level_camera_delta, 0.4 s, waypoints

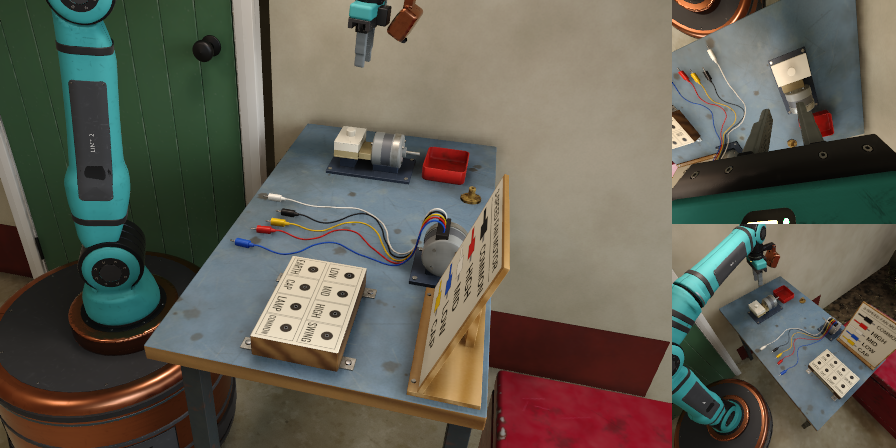R 67 377 1240, -6 100 2, 35 0 94, 34. Camera 650, 1 54 84, 100 -2 0

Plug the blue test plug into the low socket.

R401545356506493521500
